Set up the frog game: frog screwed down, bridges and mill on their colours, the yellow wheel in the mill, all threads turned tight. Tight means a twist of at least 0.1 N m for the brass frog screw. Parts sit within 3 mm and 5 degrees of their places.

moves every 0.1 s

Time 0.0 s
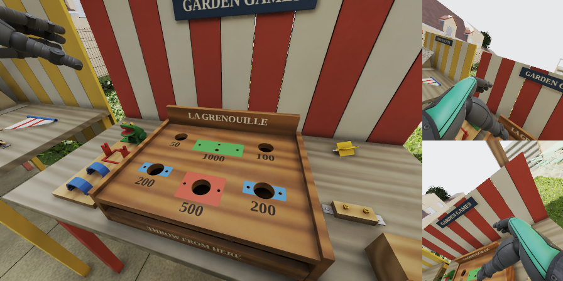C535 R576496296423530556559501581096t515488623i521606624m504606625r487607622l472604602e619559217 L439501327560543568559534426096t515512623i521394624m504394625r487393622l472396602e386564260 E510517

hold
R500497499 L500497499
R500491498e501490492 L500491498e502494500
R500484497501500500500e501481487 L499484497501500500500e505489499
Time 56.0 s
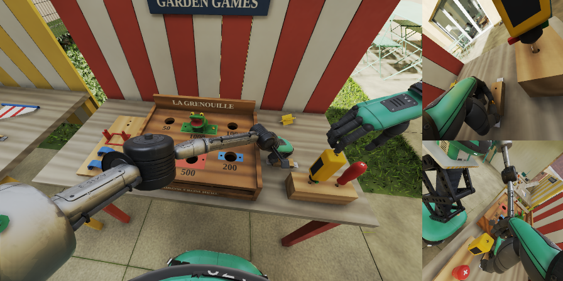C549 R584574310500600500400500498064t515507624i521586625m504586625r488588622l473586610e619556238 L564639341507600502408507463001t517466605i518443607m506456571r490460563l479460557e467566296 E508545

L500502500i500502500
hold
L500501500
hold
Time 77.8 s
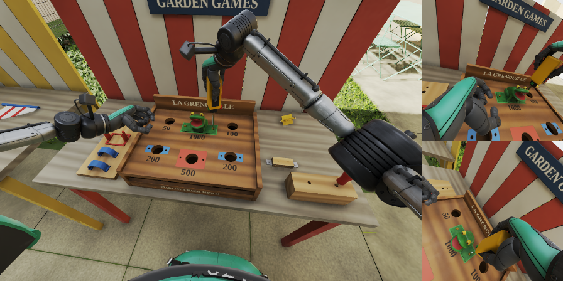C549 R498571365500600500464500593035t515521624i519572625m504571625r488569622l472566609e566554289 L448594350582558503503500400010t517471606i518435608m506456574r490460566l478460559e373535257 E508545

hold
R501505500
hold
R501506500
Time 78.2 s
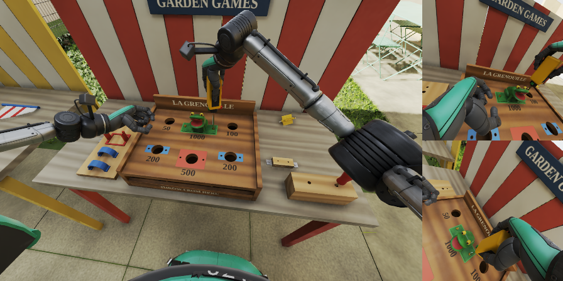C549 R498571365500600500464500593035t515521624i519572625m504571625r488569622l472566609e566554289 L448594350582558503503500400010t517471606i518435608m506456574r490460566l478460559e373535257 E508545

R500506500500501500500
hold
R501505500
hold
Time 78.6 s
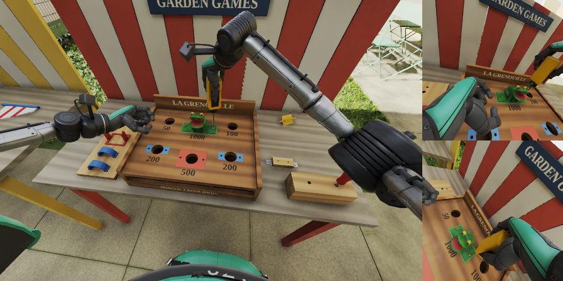C549 R498571365500600501464499593035t515521624i519572625m504571625r488569622l472566609e566554289 L448594350582558503503500400010t517471606i518435608m506456574r490460566l478460559e373535257 E508545

R501505501
R501506501499501500500
hold
R501505500
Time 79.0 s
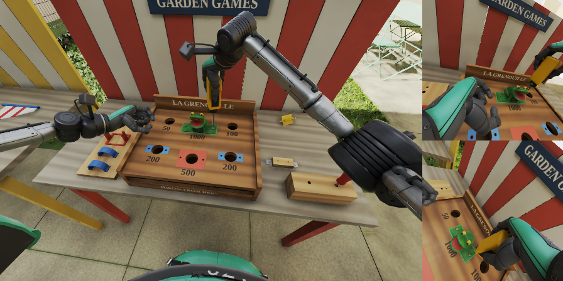C549 R498571366499600500465499594035t515521624i519572625m504571625r488569622l472566609e566554289 L448594350582558503503500400010t517471606i518435608m506456574r490460566l478460559e373535257 E508545

hold
hold
R501505500
hold
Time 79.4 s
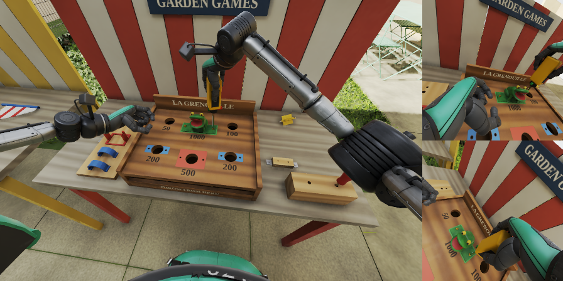C549 R498571365499600500465499594035t515521624i519572625m504571625r488569622l472566609e566554289 L448594350582558503503500400010t517471606i518435608m506456574r490460566l478460559e373535256 E508545

R501505500500501499500
hold
R501505500499501500500
hold
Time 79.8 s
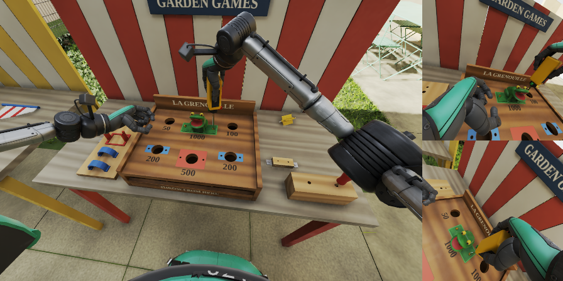C549 R498572365500600500465500594035t514521624i519572625m504571625r488569622l472566609e566554289 L448594350582558503503500400010t517471606i518435608m506456574r490460566l478460559e373535257 E508545

hold
R501506500
Ri500476492
R501499501500500500500t511546481i500479493m500487496r500491497
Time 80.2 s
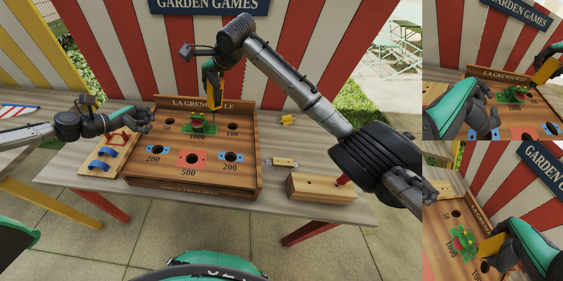C549 R497572365499600501464499593034t503519623i520567624m505570625r488573622l472566609e566554289 L448594350582557503503500400010t517471606i518435608m506456574r490460566l478460559e373535257 E508545

Rt517547481i500482494
Rt522547482i500484495
Rt524547481r501489497
Rt525547481
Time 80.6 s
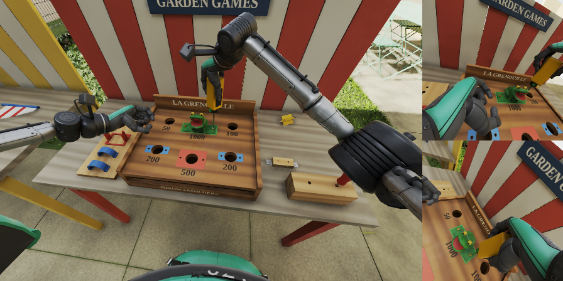C549 R497572365499600501463499593034t501519623i523566625m505571625r487574622l472566609e566554289 L448594350582558503503500400010t517471606i518435608m506456574r490460566l478460559e373535256 E508545

R502499501500499499500t526544483i498486495m499487496r501490497
R502499501500492500500t526543485i497487496m499488497r500490497
R502499500500486500500t526542485r500491497
R501499500500484500500t525542485r500492498
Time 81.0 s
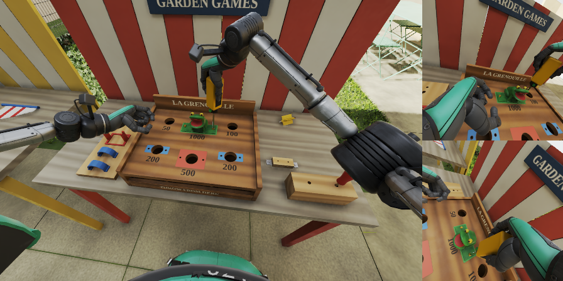C549 R498571365499600500447499585036t509519624i521569625m505571626r487572621l472566609e567554289 L448594350582558503503500400010t517471606i518435608m506456574r490460566l478460559e373535256 E508545

R500499500500484500500t523541485
R500499499500484500500
R499500499500488500500t516542484i499480494m499488496
R499500499500495500500t513542482i499477492m499487495r501495499
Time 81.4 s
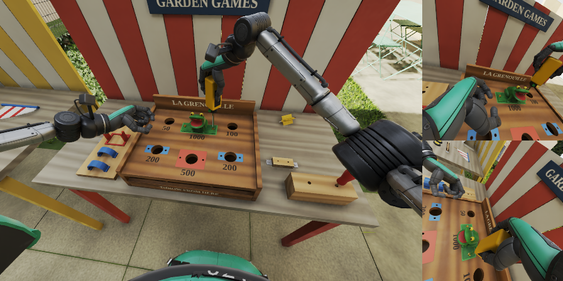C549 R498571365499600500430499571036t518521625i521572626m505571626r487569621l472566609e567553289 L448594350582558503503500400010t517471606i518435608m506456574r490460566l478460559e373535256 E508545

R499498499t511544481i499474492m499486495r501495499
R499496499t510545480i499473491r501495499
R500491499r501494499
R502484500t509545480
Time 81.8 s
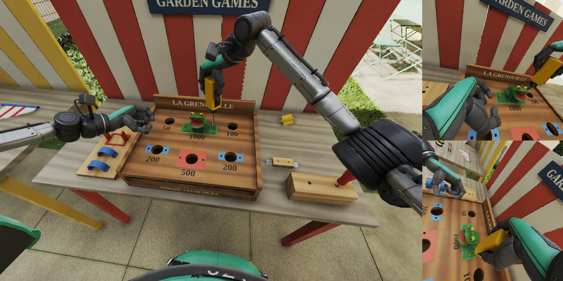C549 R498571365499600499429500571035t519521625i522572626m504571626r487568621l472566609e567553289 L448594350582558502503500400010t517471606i518435608m506456574r490460566l478460559e373535256 E508545

R502477497
R502472492501503500500t501544481i498474491m501486495
R501470479501504500500t500541483i498475492m501487495
R500487463500506499500t495538485
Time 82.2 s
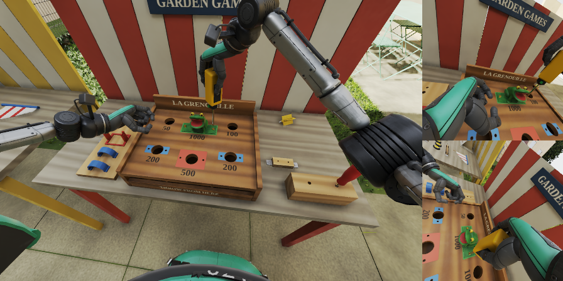C549 R499562360499600501432499574034t523522624i520573626m503570626r487565621l472566609e569551290 L448594350582558503503500400010t517471606i518435608m506456574r490460566l478460559e373535257 E508545

R492497459499508499500t496537485i500476493
R479498463499509499500m501489496
R465499474499509499500t496537486
R454500489499508499500e469492509
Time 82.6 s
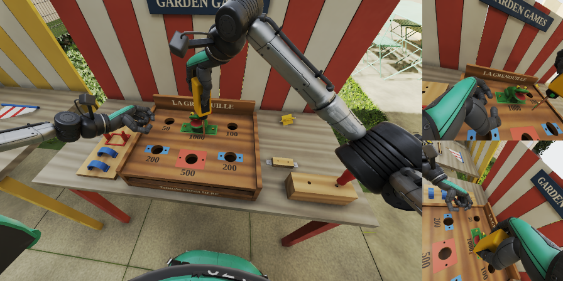C549 R488561346500600500442499582035t522522624i521573626m503570626r487566621l472566609e569554288 L448594350582558502503500400010t517471606i518435608m506456574r490460566l478460559e373535256 E508545

R449500502499507499500t497539485m501488496e460486511
R448500509499507500500e458479510
R458502520499508500500e466469509
R476503535500510500500e475462507
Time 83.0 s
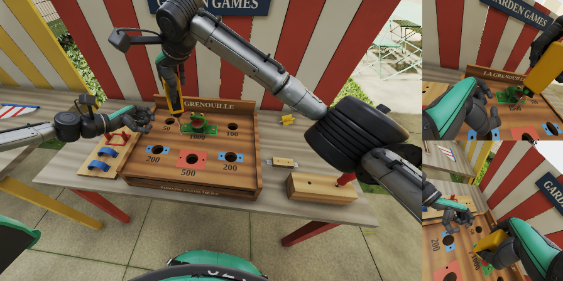C549 R469562352500600499452501588035t522522624i521573626m503570626r487566621l472566609e553545293 L448594350582558503503500400010t517471606i518435608m506456574r490460566l478460559e373535256 E508545

R493504543501510500500e481465504
R504503541501508500500e485471502
R508505532501505500500e491480500
R507509520e497489500
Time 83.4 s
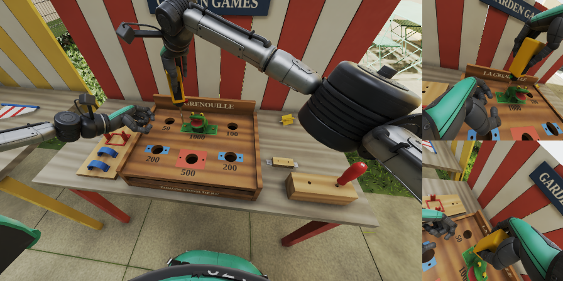C549 R469564368501600499461501592035t522522624i521573626m503570626r487566621l472566609e545532294 L448594350582558503503500400010t517471606i518435608m506456574r490460566l478460559e373535256 E508545

R505508510e501495500
R503504504e502498500
hold
hold
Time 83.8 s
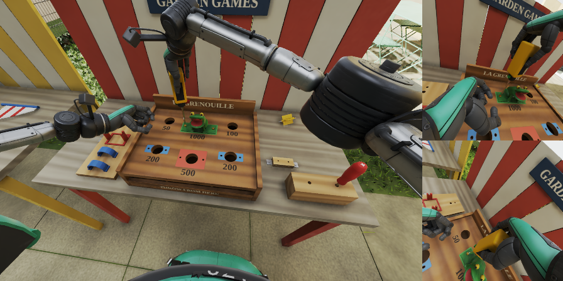C549 R470566369501600499461501592035t522522624i521573626m503570626r487566621l472566609e545530294 L448594350582558503503500400010t517471606i518435608m506456574r490460566l478460559e373535256 E508545

hold
hold
R500499499500501500500
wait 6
R500498499
hold
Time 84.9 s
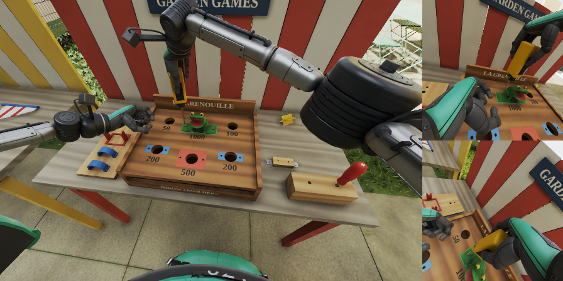C549 R470566369501600499462501592035t522522624i521573626m503570626r487566621l472566609e545531294 L448594350582558503503500400010t517471606i518435608m506456574r490460566l478460559e373535256 E508545

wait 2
R501499500
R501501499
R501503499e503496500
R501503499e503495500
